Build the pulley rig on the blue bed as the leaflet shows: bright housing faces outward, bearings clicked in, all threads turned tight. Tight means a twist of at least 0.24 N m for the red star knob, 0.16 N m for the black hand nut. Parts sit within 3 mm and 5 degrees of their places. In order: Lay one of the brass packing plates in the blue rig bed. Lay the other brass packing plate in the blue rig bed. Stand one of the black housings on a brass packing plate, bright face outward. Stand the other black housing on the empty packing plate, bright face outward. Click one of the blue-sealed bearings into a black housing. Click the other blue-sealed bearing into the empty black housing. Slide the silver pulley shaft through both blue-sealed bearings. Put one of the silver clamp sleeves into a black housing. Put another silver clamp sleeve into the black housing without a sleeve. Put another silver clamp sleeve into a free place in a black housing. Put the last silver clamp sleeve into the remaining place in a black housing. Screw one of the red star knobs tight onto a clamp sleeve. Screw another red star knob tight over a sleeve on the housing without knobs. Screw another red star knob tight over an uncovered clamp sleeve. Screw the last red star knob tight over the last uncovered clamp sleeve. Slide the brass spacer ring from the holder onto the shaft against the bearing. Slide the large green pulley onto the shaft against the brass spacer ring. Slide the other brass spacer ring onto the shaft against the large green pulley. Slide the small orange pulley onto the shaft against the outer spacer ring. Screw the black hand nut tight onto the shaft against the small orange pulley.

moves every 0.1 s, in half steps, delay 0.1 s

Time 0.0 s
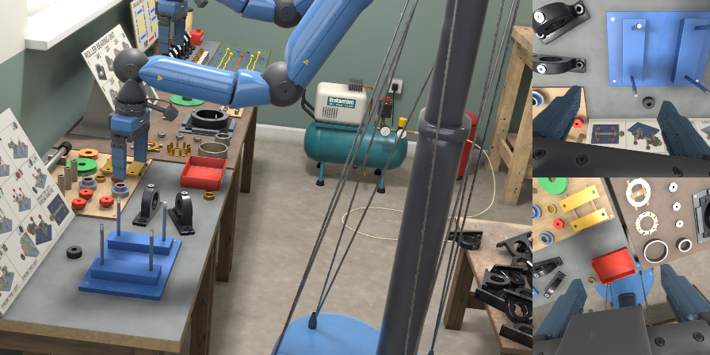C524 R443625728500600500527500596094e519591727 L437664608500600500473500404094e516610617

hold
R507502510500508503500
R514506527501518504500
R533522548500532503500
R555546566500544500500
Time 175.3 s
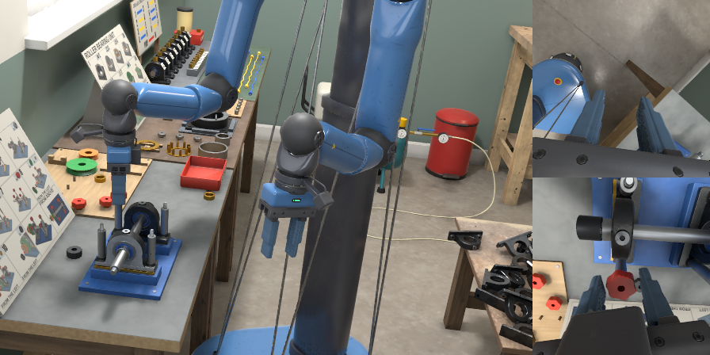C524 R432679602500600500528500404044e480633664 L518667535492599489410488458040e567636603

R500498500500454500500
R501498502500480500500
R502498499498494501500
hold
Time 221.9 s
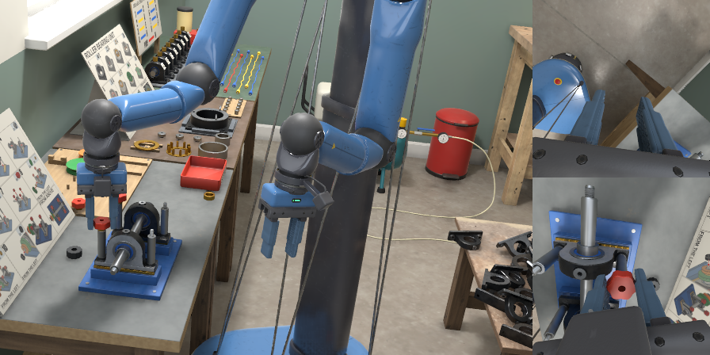C524 R429679570500600500401500486034e469621639 L518667535492599489410488458040e567636603

R501500502500614500500
R501500502500614500500
R501500502500614500500
R503500500500614500500
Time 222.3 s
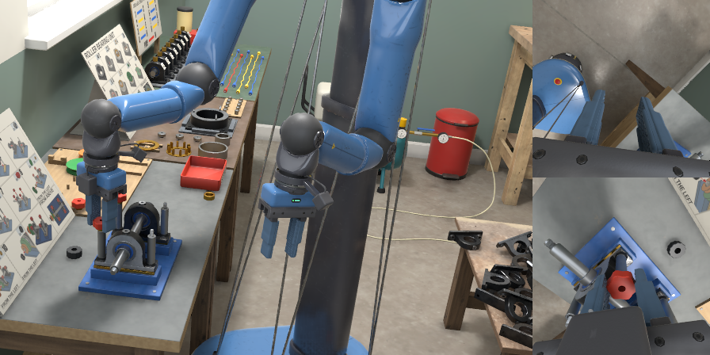C524 R429679570500600500426500567034e469621639 L518667535492599489410488458040e567636603

R503500500500614500500
R503500500500614500500
R503500500500610500500
R502500499500588500500
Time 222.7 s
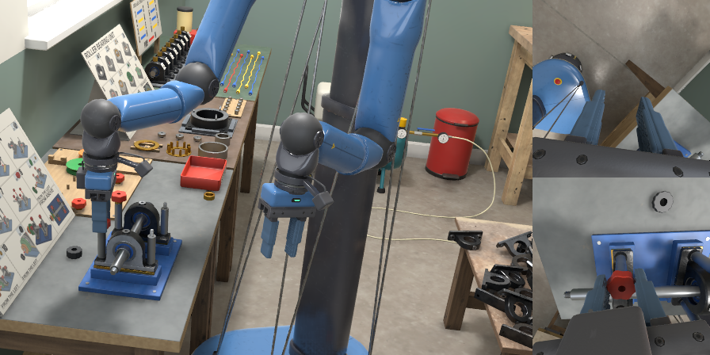C524 R429679570500600500503500600034e469621639 L518667535492599489410488458040e567636603

R502500499500562500500
R502500499500536500500
hold
hold
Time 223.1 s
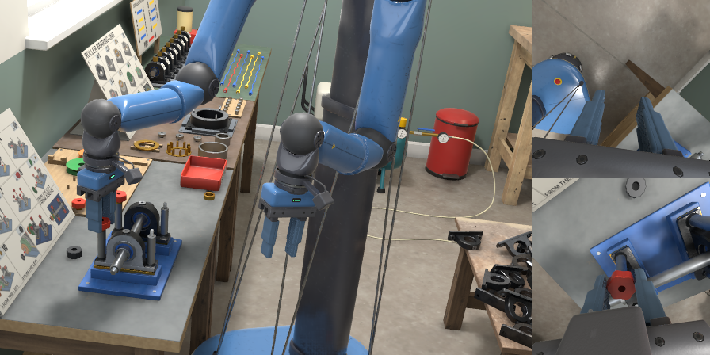C524 R429679570500600500540500592034e469621639 L518667535492599489410488458040e567636603

R502500499500504500510
hold
hold
hold
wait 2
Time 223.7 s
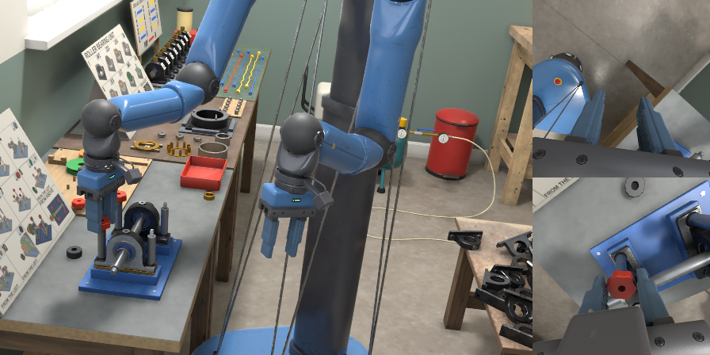C524 R429680570500600500541500591044e469621639 L518667535492599489410488458040e567636603

R500496500
R500484500
R498472507500496500500
R484462539500474500500
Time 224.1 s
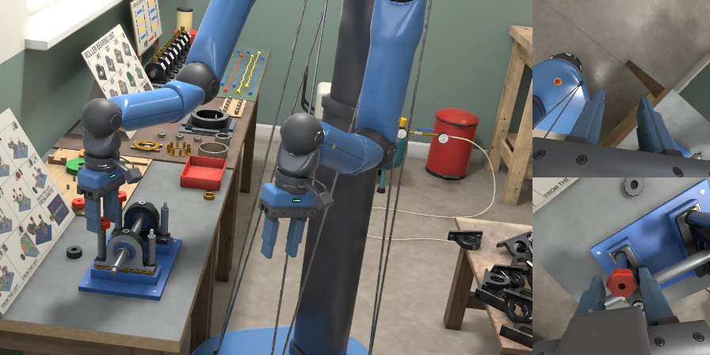C524 R429678570500600500542500591044e469621639 L518667535492599489410488458040e567636603

R471460576500448500500
R460478601500436500500
R453498616500430500505
R451514620502428499500
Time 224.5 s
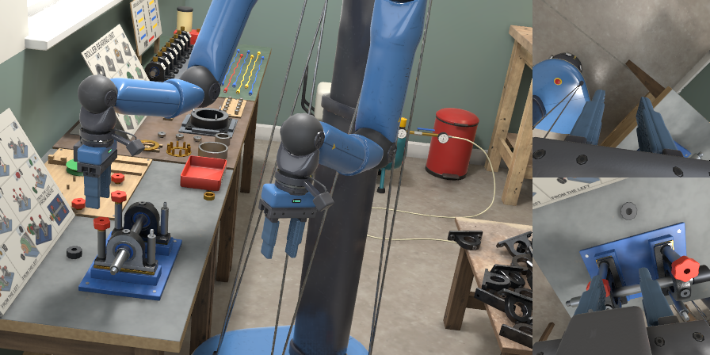C524 R423671584499600500510500599044e470626649 L518667535492599489410488458040e567636603

R452526617502430499500
R453534616502430499500
R454540613501428502500
R454546610501428502500
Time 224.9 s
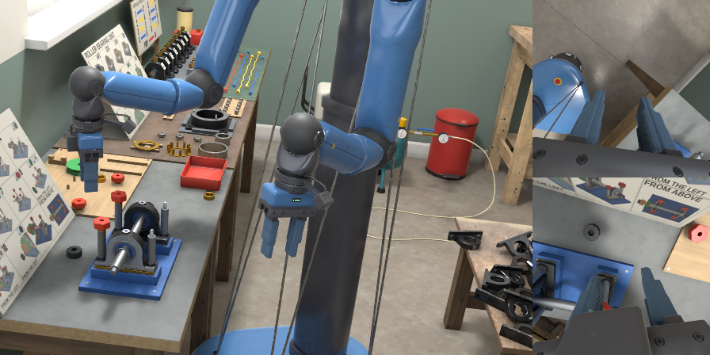C524 R413676610501600500458501591049e471631663 L518667535492599489410488458040e567636603

R456552609501430502500
R460560601500432500500
R465566588500438500500
R475558560501452502500
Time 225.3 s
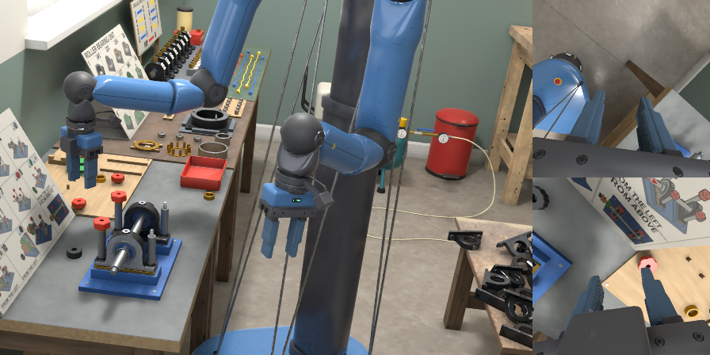C524 R403687633500600499417501556049e473633672 L518667535492599489410488458040e567636603

R485544533501468502500
R495524514501484502500
hold
hold
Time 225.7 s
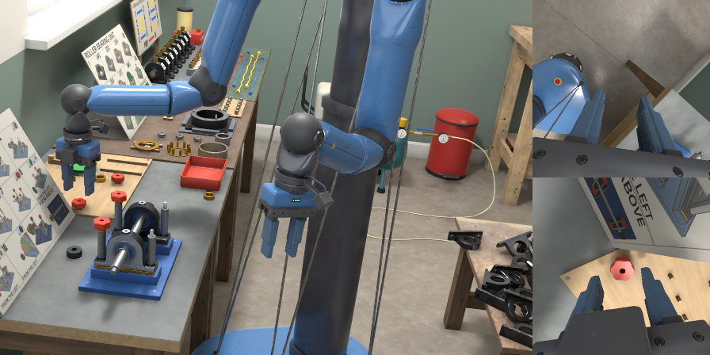C524 R400697642500600499405500532049e473633674 L518667535492599489410488458040e567636603

hold
R498510501500484500500
R497520502500472500500
R498534501500480500500
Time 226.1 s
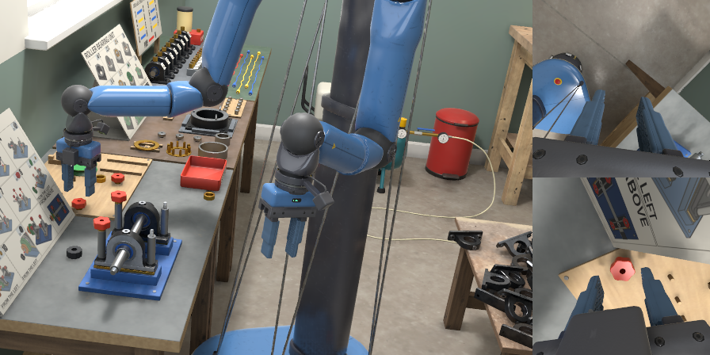C524 R400698642500600500404500527049e473633674 L518667535492599489410488458040e567636603

R500542500
R500534500
R500518500
hold
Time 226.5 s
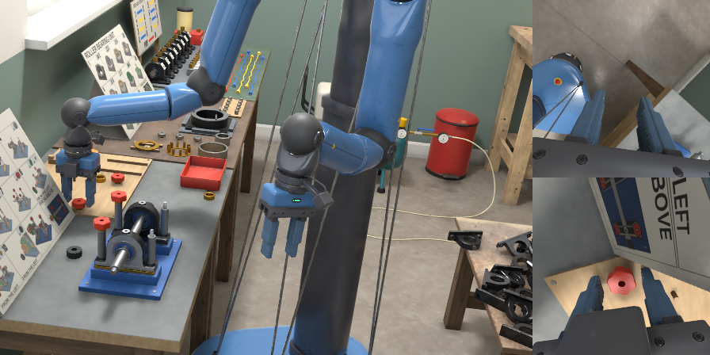C524 R399706643500600500402500519049e472633673 L518667535492599489410488458040e567636603

hold
R500498500500500500460
R500500500500500500460
R500500500500500500460
hold
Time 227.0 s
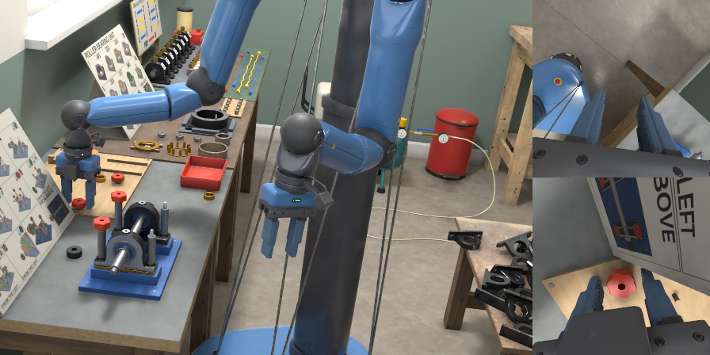C524 R399706643500600500402500519049e472633673 L518667535492599489410488458040e567636603

R500498500500500500463
hold
hold
R500500500
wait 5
R504482499500492500500
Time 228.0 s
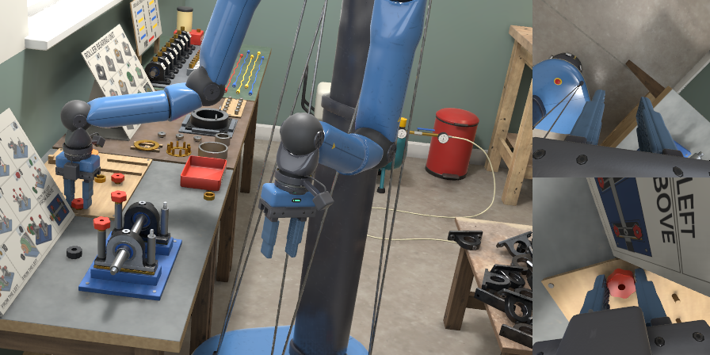C524 R399707643500600500402500519034e472632673 L518667535492599489410488458040e567636603

R514462495500480500500
R535436487500454500500
R556414479500430500500
R572406473500416500500
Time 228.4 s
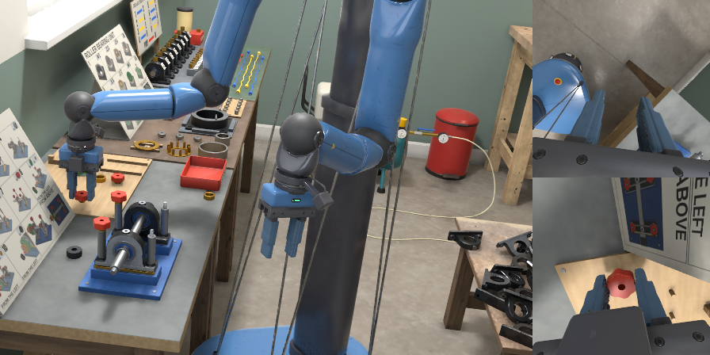C524 R403698641500600500400500500034e476634674 L518667535492599489410488458040e567636603

R580406467502410499500
R582406460502410499500
R580410454500410500500
R567414439493410508500
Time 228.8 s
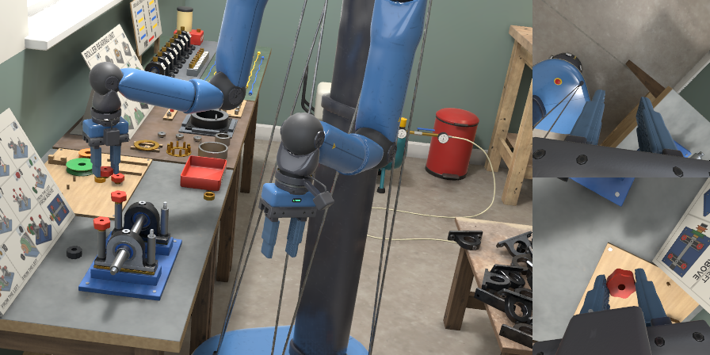C524 R420677634499600500421499439034e485635677 L518667535492599489410488458040e567636603

R554418421489412515500
R552424408487414519500
R556430400487418519500
R565442398487420517500
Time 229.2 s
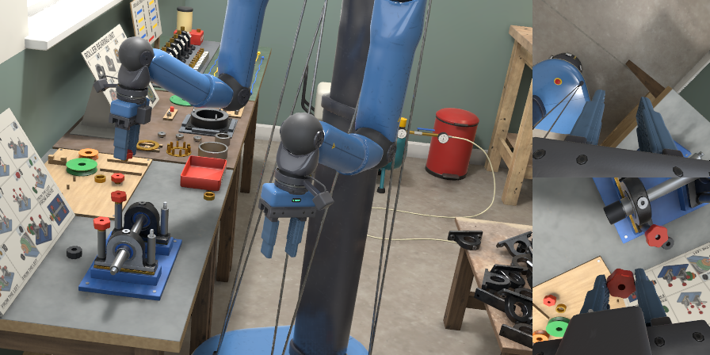C524 R433659617490599491477489403034e487635676 L518667535492599489410488458040e567636603

R574460404492422513500
R580506427506420505500
R579552452522418499500
R559586492530418493500
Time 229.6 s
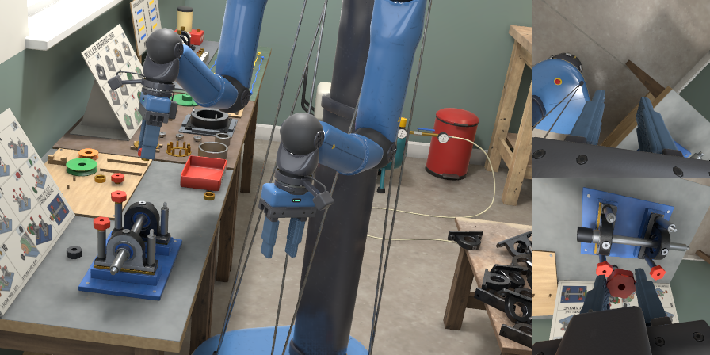C524 R449652598490598482537487408034e487635670 L518667535492599489410488458040e567636603

R535600524530426490500
R514578527520450493500
R505546514508476497500
R501520504502492499500
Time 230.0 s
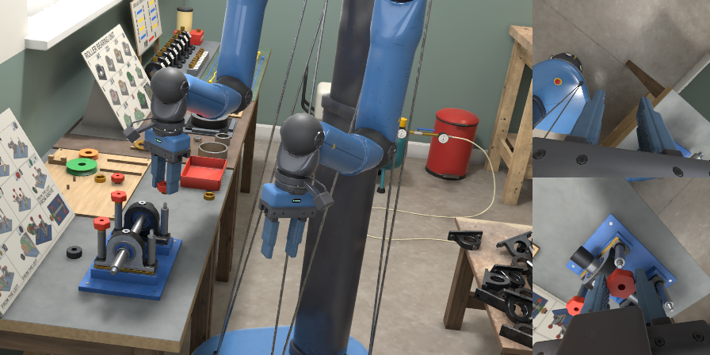C524 R457671599500600500578500438034e488635670 L518667535492599489410488458040e567636603

hold
hold
hold
R500504497498500501500
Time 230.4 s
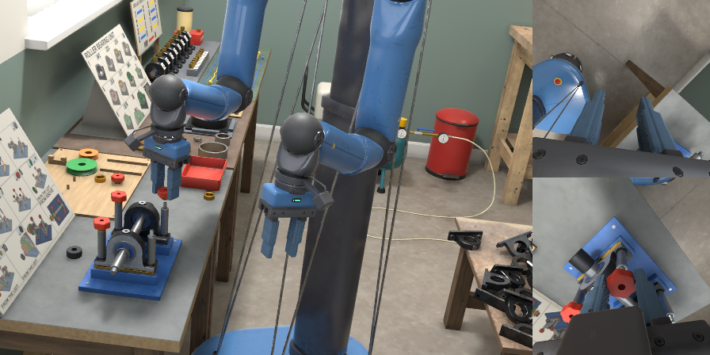C524 R457673600500600500581500441034e489635671 L518667535492599489410488458040e567636603

R500508497
R502510499
R500510500
R500510500
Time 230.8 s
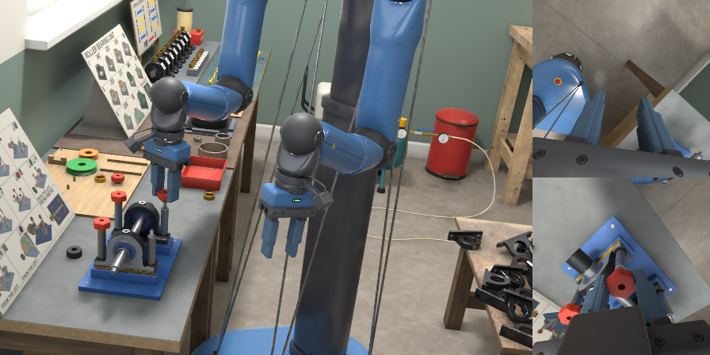C524 R458675599500600500581500441034e489635671 L518667535492599489410488458040e567636603

R500510500
R500512500
R500516500
hold
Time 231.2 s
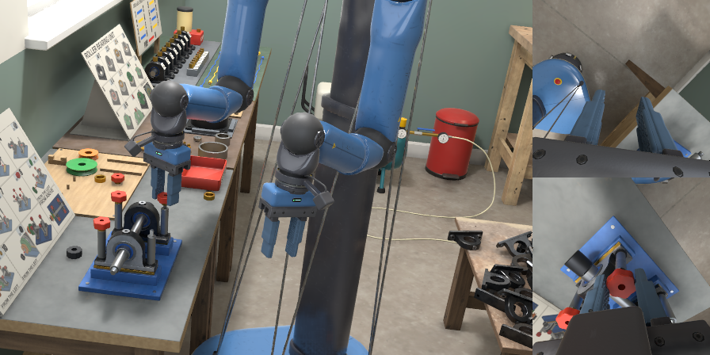C524 R458677600500600500581500441034e489635671 L518667535492599489410488458040e567636603

R500502497
hold
hold
R502502499500548500505
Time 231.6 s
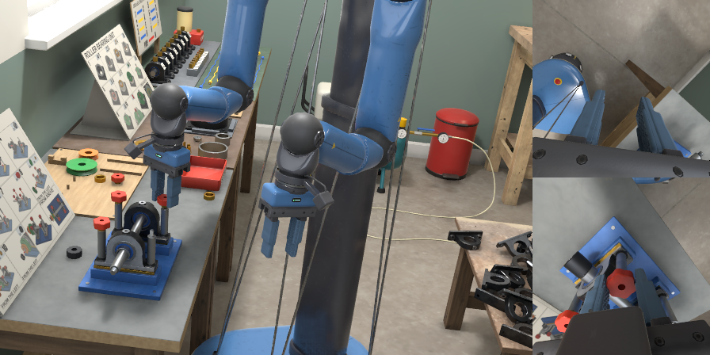C524 R457678600500600500580500441034e489635671 L518667535492599489410488458040e567636603

R500502500500596500500
R500502500500612500500
R500502500500614500500
R502502499500614500500
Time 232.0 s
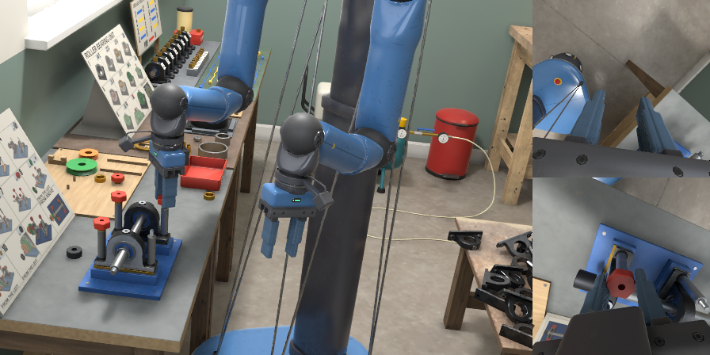C524 R457678600500600500536500407035e489635672 L518667535492599489410488458040e567636603

R502502499500614500500
R502502499498616501500
R502502499498616501500
R502502499500614500500
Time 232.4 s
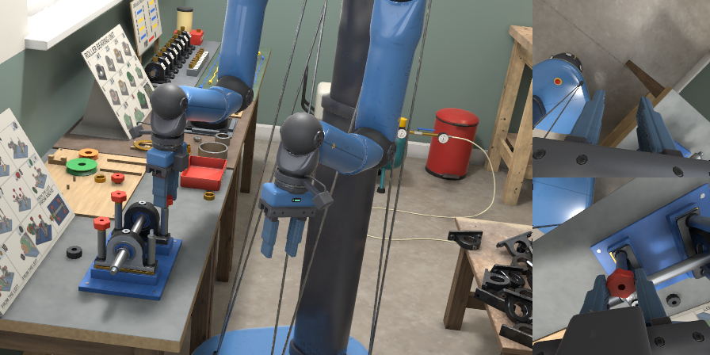C524 R457678600500600500452500412035e489635672 L518667535492599489410488458040e567636603

R502502499499614498500
R502502499497614500500
R502502499500616500500
R502502499500616500500
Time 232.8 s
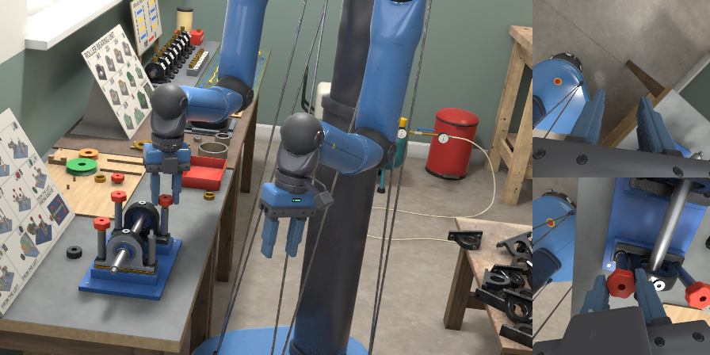C524 R457678600500600500402500479035e489635672 L518667535492599489410488458040e567636603

R502502499500614500500
R502502499500614500500
R502502499500614500500
R502502499500614500500
